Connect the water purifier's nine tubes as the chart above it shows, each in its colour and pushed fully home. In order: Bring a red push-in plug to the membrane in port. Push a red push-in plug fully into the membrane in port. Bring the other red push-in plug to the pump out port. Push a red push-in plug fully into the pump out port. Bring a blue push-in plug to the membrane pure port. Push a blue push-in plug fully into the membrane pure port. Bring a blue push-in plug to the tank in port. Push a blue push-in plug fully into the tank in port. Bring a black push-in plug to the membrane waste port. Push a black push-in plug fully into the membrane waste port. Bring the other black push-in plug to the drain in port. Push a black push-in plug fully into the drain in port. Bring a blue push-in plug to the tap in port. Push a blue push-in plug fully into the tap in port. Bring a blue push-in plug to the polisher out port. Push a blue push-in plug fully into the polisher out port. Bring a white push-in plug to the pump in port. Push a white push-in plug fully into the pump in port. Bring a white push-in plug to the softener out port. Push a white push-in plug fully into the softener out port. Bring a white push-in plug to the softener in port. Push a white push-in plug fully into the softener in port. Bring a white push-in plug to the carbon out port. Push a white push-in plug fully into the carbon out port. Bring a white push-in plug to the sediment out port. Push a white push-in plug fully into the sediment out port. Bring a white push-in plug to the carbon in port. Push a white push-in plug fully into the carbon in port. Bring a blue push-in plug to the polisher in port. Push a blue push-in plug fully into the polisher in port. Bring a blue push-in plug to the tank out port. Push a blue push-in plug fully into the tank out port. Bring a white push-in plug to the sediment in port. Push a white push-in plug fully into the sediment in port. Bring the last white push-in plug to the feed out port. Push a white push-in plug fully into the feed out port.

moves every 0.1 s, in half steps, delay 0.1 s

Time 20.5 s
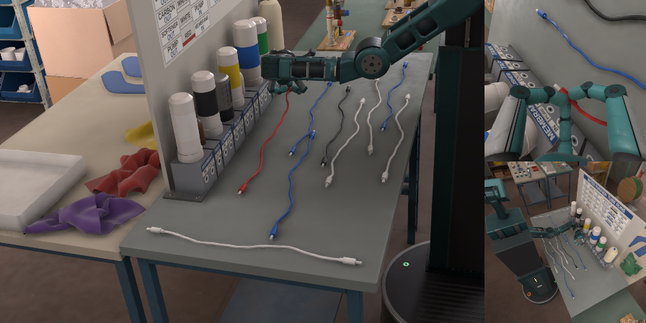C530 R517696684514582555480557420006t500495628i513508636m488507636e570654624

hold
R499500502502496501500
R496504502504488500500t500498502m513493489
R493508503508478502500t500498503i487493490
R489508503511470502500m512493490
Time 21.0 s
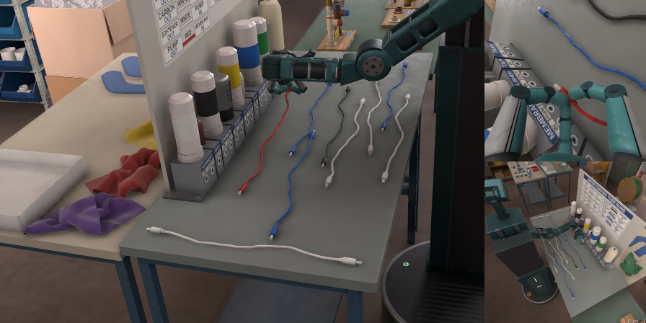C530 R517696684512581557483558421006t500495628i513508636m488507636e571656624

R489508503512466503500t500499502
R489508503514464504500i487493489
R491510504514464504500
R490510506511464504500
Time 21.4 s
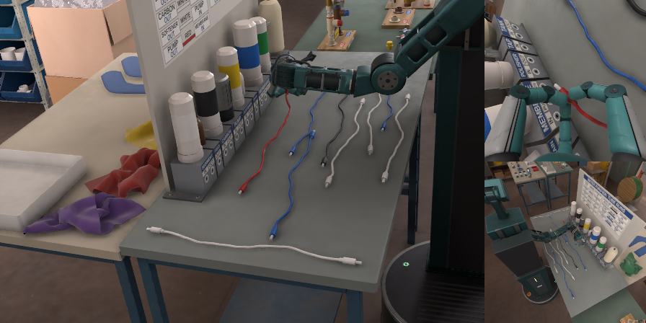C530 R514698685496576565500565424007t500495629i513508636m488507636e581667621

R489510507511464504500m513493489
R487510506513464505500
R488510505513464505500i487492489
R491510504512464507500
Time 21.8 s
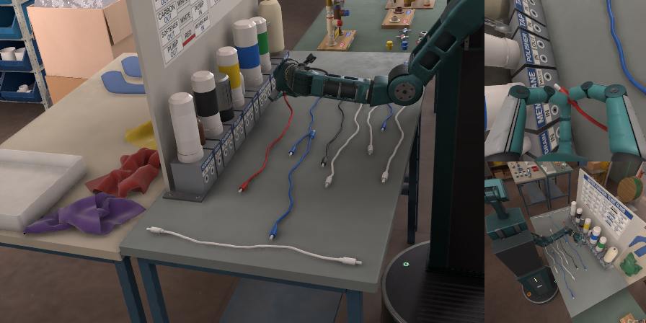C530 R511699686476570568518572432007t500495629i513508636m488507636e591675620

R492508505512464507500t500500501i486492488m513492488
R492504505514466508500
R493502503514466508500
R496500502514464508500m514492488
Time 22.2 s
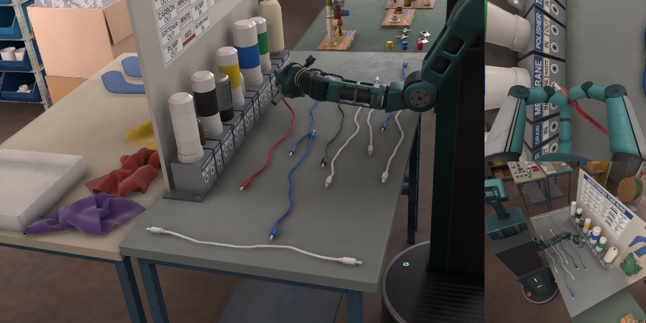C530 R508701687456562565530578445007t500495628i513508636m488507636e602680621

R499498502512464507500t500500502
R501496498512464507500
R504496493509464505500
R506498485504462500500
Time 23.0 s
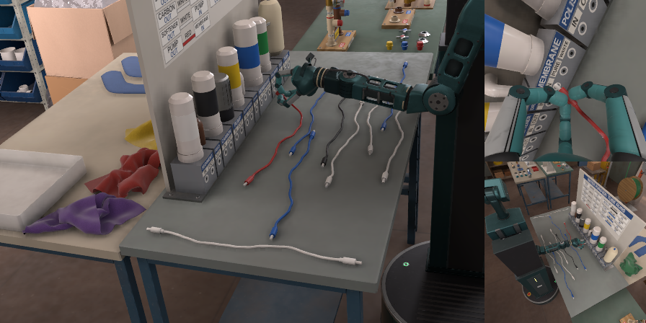C530 R508700683426553540547585474007t500495628i513508636m488507636e616685622

R484524488491480480500
R473526498493484484500
R466522506496492491500
R474512508
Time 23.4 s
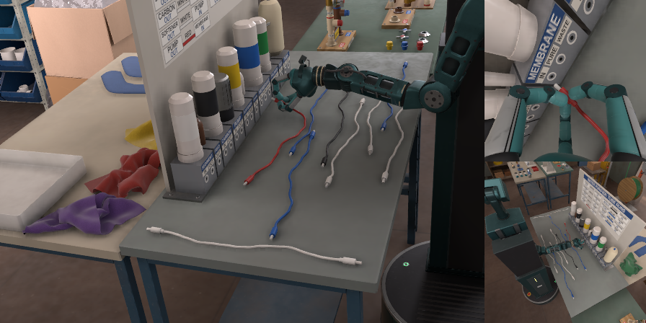C530 R506705680428564527560577478007t500495628i513508636m488507636e613684625

R489504503
hold
hold
hold
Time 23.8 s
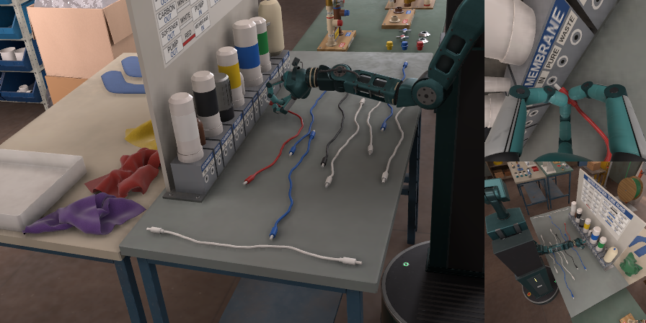C530 R502707681429565526561576478007t500495628i513508636m488507636e610682627

R515492495499498497500
R531486491499496495500
R542488488497496489500
R546494490494498483500
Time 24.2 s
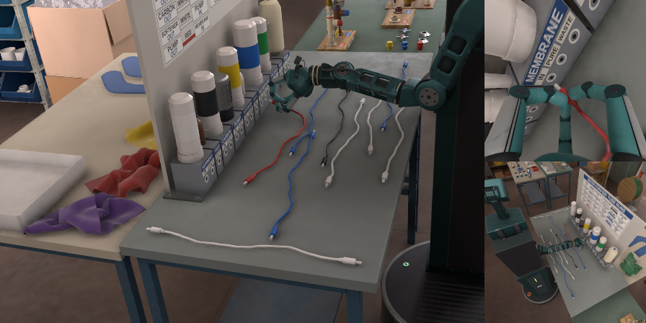C530 R505705680430567525563575479007t500495628i513508636m488507636e612683626

R546516497489504475500
R542540499489508472500
R527548497492506479500
R514544497495504488500
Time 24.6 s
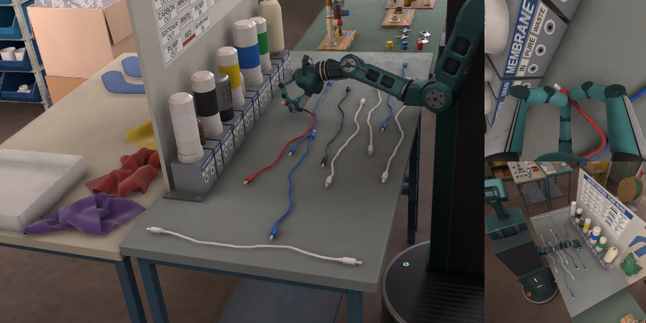C530 R515709679442578521573562473007t500495628i513508636m488507636e615684625

R507526497499502495500
hold
hold
hold
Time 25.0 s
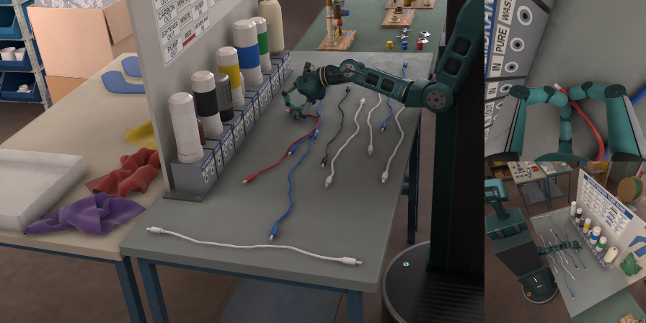C530 R517714679447582521576557470007t500495629i513508636m488507636e616684624

R500500500
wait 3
Ri488493490m512493490
Rt500500501i495497496m505497496
Rt500499500i501500500m499500500
hold
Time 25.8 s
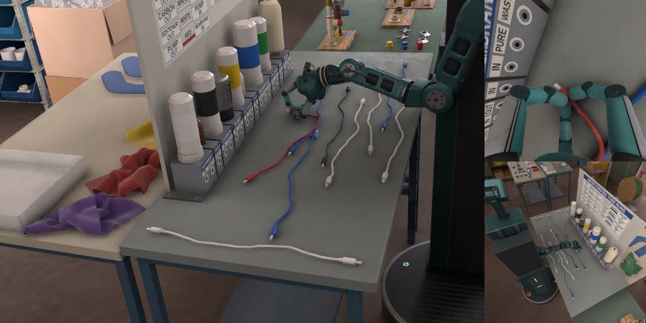C530 R517714679447582521576557470007t500495629i513508636m488507636e616684624

Rt500498500i502501500m498501500
Rt500497500i502501500m498501500
Rt500495501i504502500m496502500
Rt500496500i504502500m496502500
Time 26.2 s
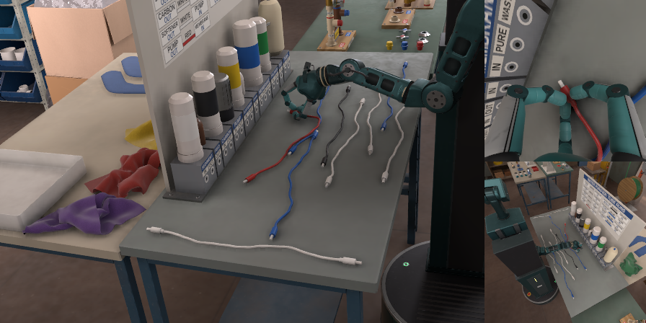C530 R517714679447582521576557470011t500492629i515509636m486508636e616684624

Ri504502500m496502500
Ri504502500m497502500
hold
hold
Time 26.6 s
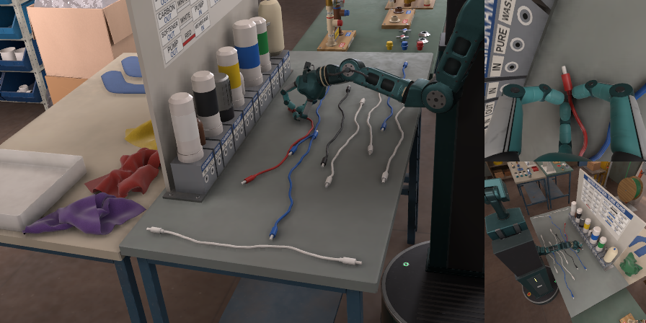C530 R517714679447582521576557470019t500489629i518511636m482510636e616684624

Ri502501501
hold
Ri501501502
hold
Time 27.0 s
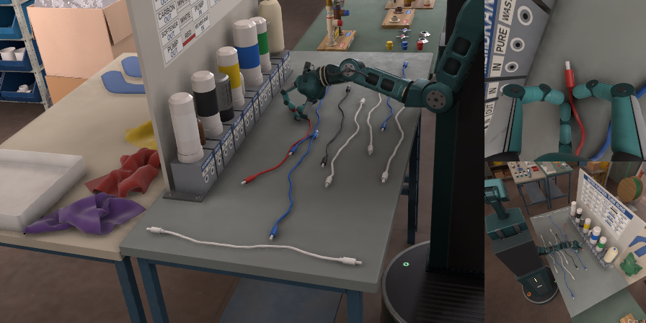C530 R517714679447582521576557470020t500489629i519511636m482511636e616684624

hold
Ri500500501m500500501
R499494502501500503500t500493508
R497470505503500507500t500495507i497498498m503498499
R490444513508502518500t500498504i492496495m507496496
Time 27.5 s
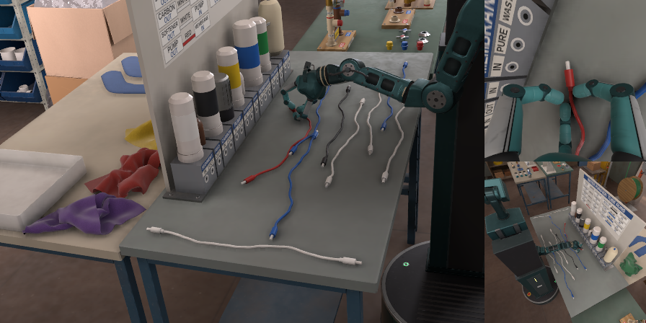C530 R517714679446582521576558470021t500487630i519511637m481511637e616685624

R483424520515504534500t500497502i498499500m502499500
R482428522519506539500i500500501
R488456516513508529500
R492484509509510517500
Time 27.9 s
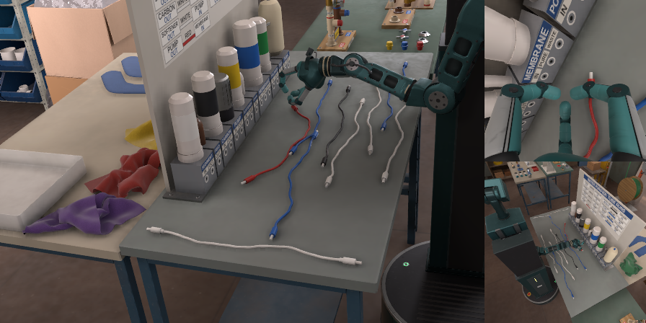C530 R514700683432567529562574475019t500482636i516509636m485509636e617685623

R493496503506510510500
R495498501504510509500
R495496504504510509500
R495496504506508510500
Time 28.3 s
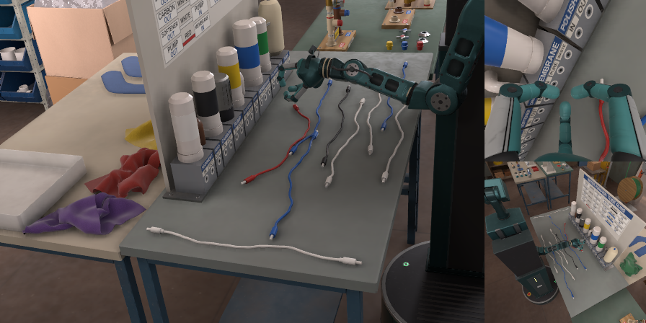C530 R512697684428559537553581474021t500481637i516509636m484509636e618685622

R493494500507506511500
R491494499506506513500
R495496501504508509500
R496496502502512508500
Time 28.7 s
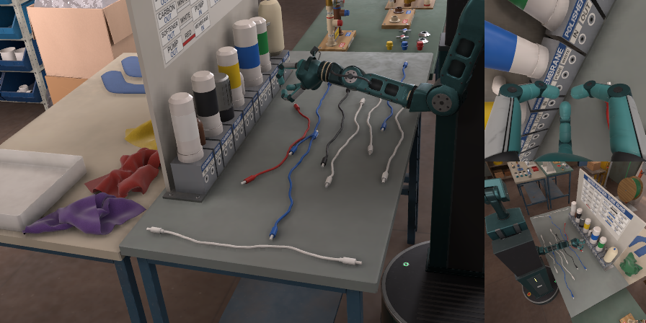C530 R511696685426551544544586475021t500481637i516509636m484509636e618685621

R500500500499516502500e494498494
R499502497497518498500
R500504496495518497500
R499498495495520497500
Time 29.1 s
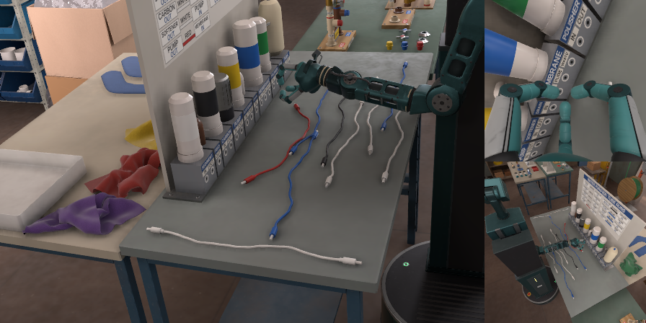C530 R511696685427548549539588473021t500481637i516509636m484509636e617685620

R499504495497518498500
R498500496497516501500
R498500496497516501500
R503502490490526494500
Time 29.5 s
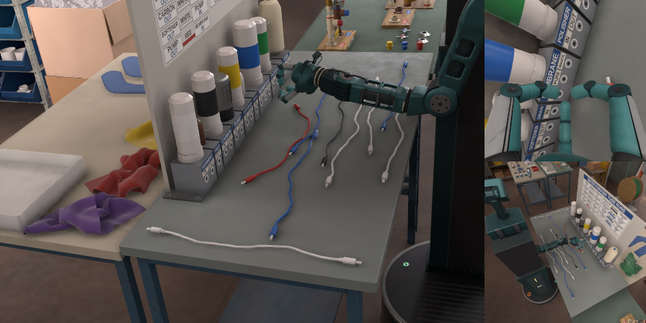C530 R510696685435550558535587464021t500481637i516509636m484509636e615685619

R508506479477540484500
R514512469468546476500
R521516464462544470500
R522514467463536473500
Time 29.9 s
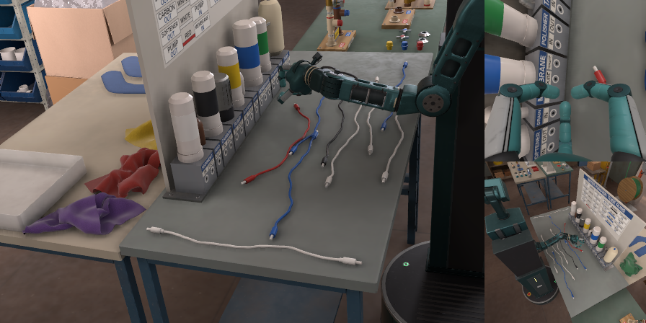C530 R513698681456563564531577444021t500481637i516509636m484509636e607682618

R518510474470528480500
R514504485482518487500
R507500492492508493500
hold
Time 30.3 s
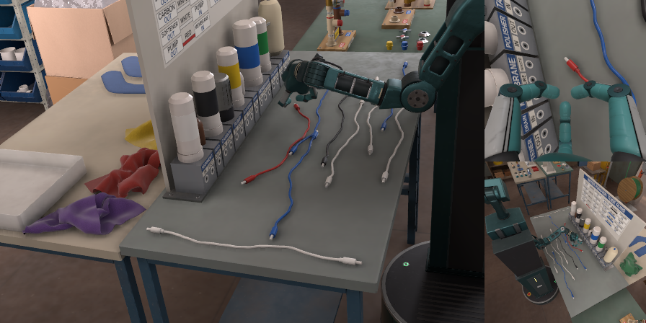C530 R517700675479581555527559424021t500481637i516509636m484509636e597678618

hold
hold
hold
R504510521500504500500
R508522542500510500500
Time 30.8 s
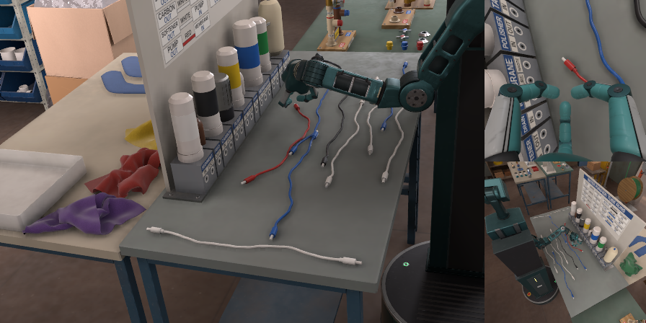C530 R518701675481582554527558423021t500481637i516509636m484509636e597678618

R510534553500514500500
R510542553499514502500
R509542540500510500500
R505536524500506500500
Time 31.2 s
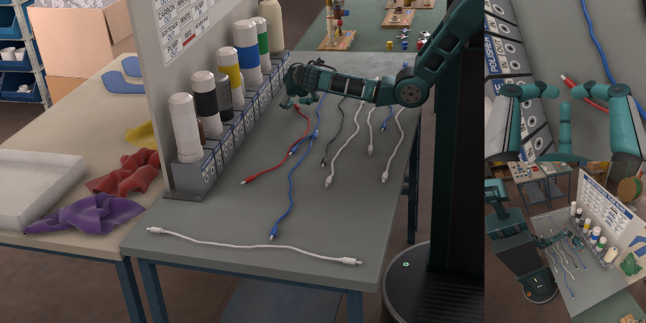C530 R520708686486582556519557420021t500481637i516509636m484509636e595676621

R503532511
R501528505
R502518501
R502508501
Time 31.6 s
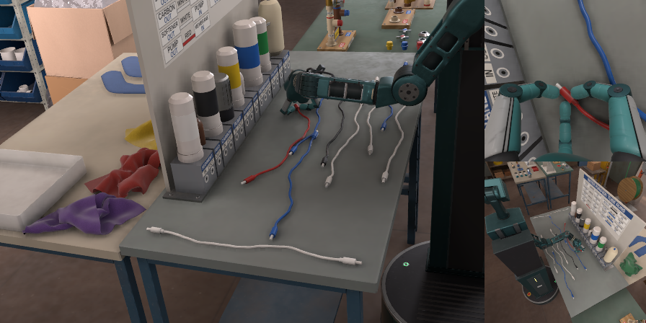C530 R520714689487582556518557420021t500481637i516509636m484509636e594676623

hold
hold
Rt500505500i497498501m504498500
hold
Rt500505500m504498500
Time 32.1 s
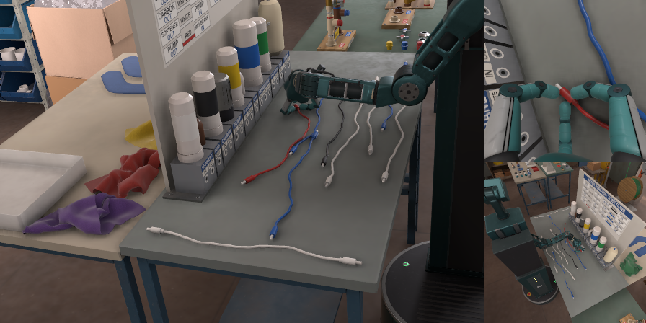C530 R520714689487582556518557420020t500482637i516509636m485509636e594676623

R500508500t500501500i501500500m501500500
Rt500503497i494497496m506497496
Rt500509493i487492489m514492489
Rt500514488i480488482m520488481
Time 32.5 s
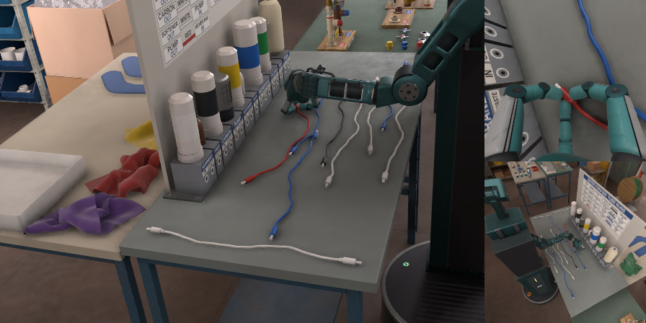C530 R520714689487582556518557420013t500486636i514508636m487508636e594676623

Rt500512491i478487480m522488480
R500498500t500505498i479488481
R500480500t500496507i480489483m519490483
R500462500t500496505i483490486m516491486
